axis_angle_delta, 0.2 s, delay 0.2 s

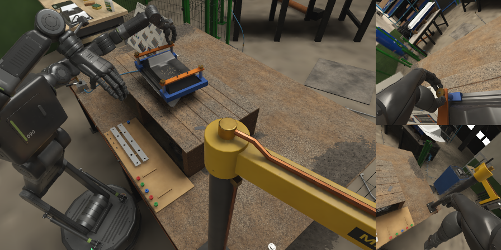R 430 71 639, 0 0 -100, 100 0 0, 96, tips 15 -12 123, 21 106 124, 4 106 125, -13 107 122, -28 104 102. L 298 835 395, -1 0 -100, -27 -96 1, 18, tips 16 -31 124, 23 -64 125, 6 -65 125, -10 -43 56, -22 -42 51. Base. Camera 885 -399 1090, -27 63 -73, 94 33 -5

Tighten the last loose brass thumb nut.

right position: 0.0 0.0 0.0; rotation: -0.49 0.87 0.01 0.1
left position: 0.0 0.0 0.0; rotation: 0.01 -0.02 -1.00 15.4; gripper: 0.3; thumb: -0.1 -1.1 -0.3; index: -0.1 0.5 -0.1; middle: 0.0 0.6 -0.2; ring: 0.0 0.1 0.0; little: 0.0 0.0 0.0
base: 0.0 0.0 0.0
